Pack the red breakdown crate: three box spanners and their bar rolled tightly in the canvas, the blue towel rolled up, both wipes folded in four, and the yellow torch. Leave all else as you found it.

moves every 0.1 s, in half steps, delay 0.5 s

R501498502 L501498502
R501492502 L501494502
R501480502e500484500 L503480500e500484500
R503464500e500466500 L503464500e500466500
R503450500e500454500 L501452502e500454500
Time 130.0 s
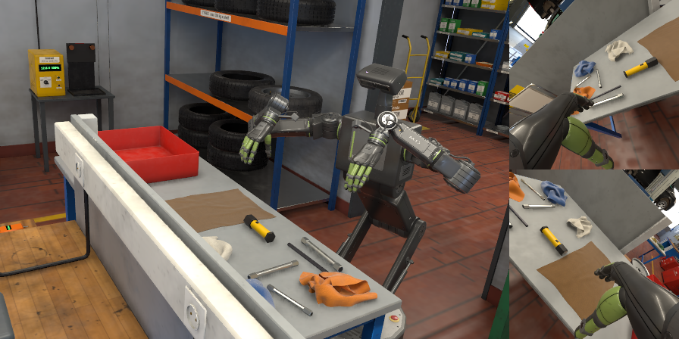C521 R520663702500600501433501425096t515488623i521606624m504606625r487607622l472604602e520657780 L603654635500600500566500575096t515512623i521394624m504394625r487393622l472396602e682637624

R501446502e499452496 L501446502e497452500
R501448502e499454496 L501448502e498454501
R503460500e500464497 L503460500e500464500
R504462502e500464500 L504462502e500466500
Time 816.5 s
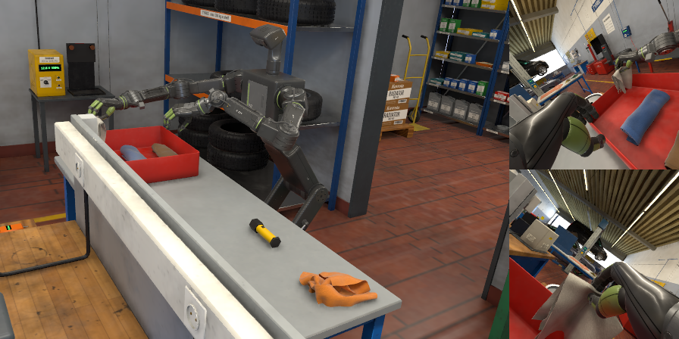C521 R343659771453570446453429448000t516544621i521560625m504560625r487555622l472557609e421640871 L435647731461590516592538513032t515477624i521430625m504430626r487429622l473427609e544640704

R486506489
R484506490497502503500
R483506488495502504500
R487506490497502505500
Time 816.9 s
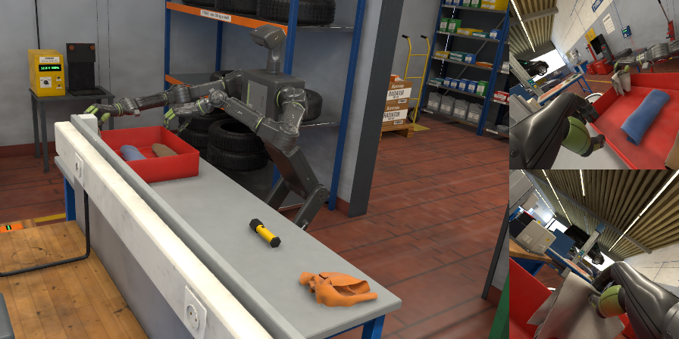C521 R338664768450566444456425451000t516544621i521560625m504560625r487555622l472557609e423645863 L435647731461590516592538513032t515477624i521430625m504430626r487429622l473427609e544640704

R495498497i499485495
hold
R504498505
Rt503518492
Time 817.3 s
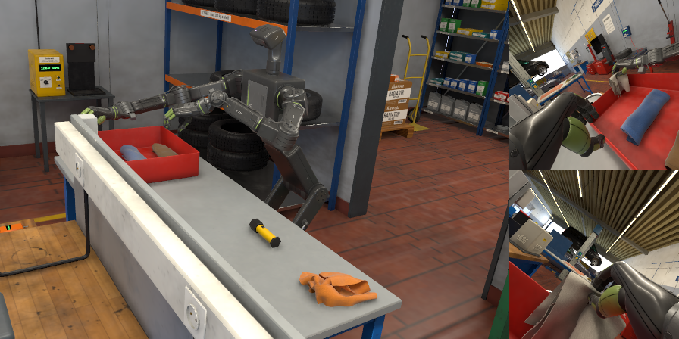C521 R333666765448563442457422453000t516545621i521560625m504560625r487555622l472557609e424644854 L435647731461590516592538513032t515477624i521430625m504430626r487429622l473427609e544640704

hold
hold
Rm500492497r500499499
Ri500484494l500499500
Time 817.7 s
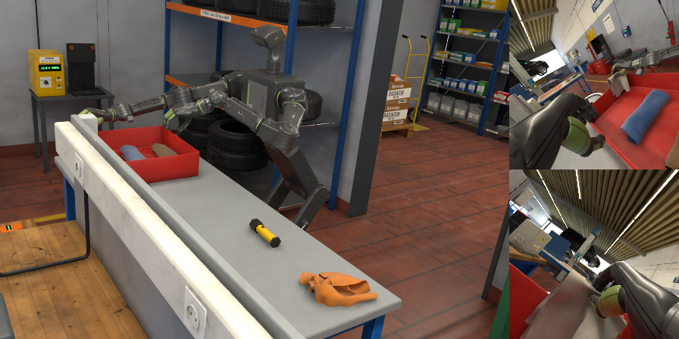C521 R331667763446561442459421454000t515544621i520559625m504560625r487555622l472557609e427643845 L435647731461590516592538513032t515477624i521430625m504430626r487429622l473427609e544640704

hold
Rt503519492r500499500
hold
Rt502519491
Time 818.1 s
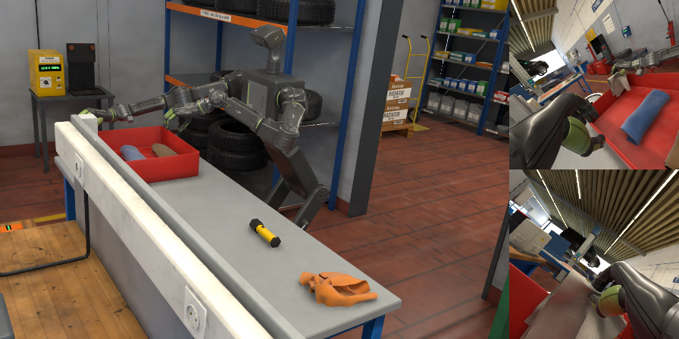C521 R331667763446561442459421455000t516545621i520560625m504560625r487555622l472557609e427643844 L435647731461590516592538513032t515477624i521430625m504430626r487429622l473427609e544640704

Rl501499500
Rm500491496r500499500
hold
R508498506502500496500
R516504510508502491500
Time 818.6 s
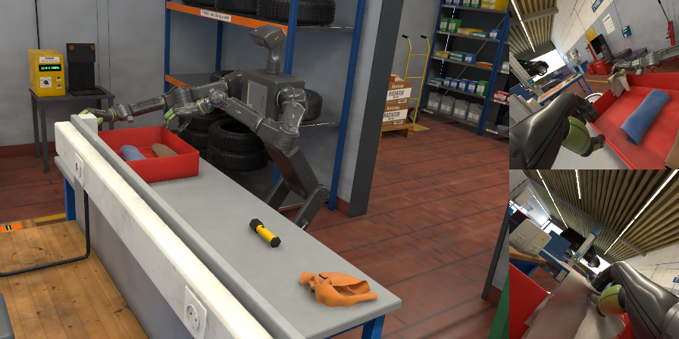C521 R331667763446561442459421455000t516545622i521560626m504560626r487554622l472555609e427643844 L435647731461590516592538513032t515477624i521430625m504430626r487429622l473427609e544640704

R520510515512502490500
R523514515514502489500
R521514514513502487500
R523514512511502488500
R523514512511502488500i499483494
R523514512511502488500
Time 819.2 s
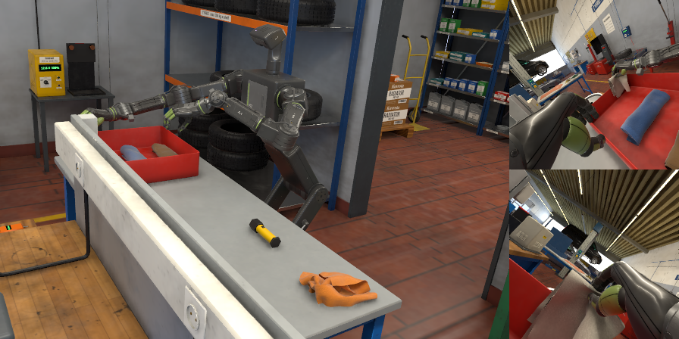C521 R333668764449566445455425452000t516545622i521560626m504560625r487554622l473555609e425643849 L435647731461590516592538513032t515477624i521430625m504430626r487429622l473427609e544640704

R523514515511502488500
R523516515512504490500t503520490
R523518512512504490500i500483493
R523518512510502490500
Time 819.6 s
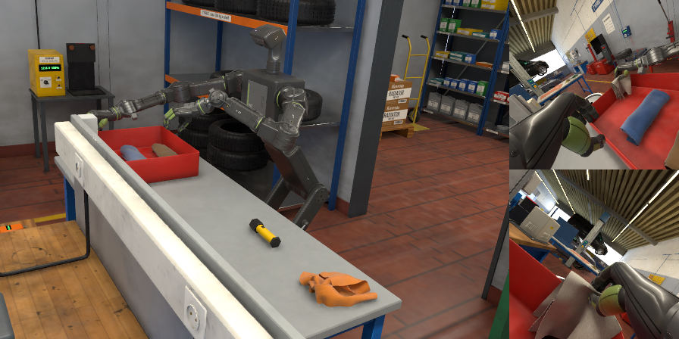C521 R337673767454575452448434446000t516545622i521560626m504560625r487553622l473555609e422640857 L435647731461590516592538513032t515477624i521430625m504430626r487429622l473427609e544640704

R524516514510502490500e496468501
R524516514511502488500e496466495
R519510510509502492500e498472491
R511504507505500496500e501486494
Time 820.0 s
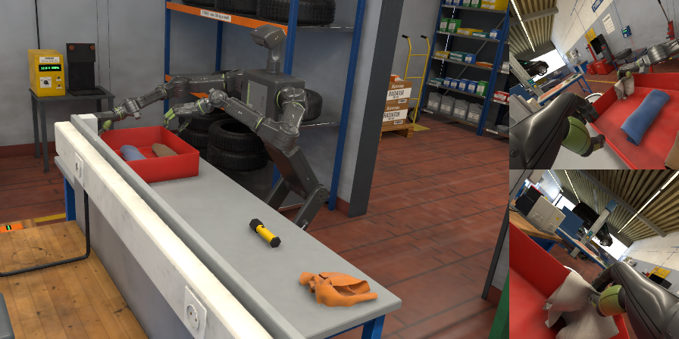C521 R342677770460583460441444442000t515545622i520560626m504560625r487553622l473555609e421634861 L435647731461590516592538513032t515477624i521430625m504430626r487429622l473427609e544640704

hold
hold
hold
hold
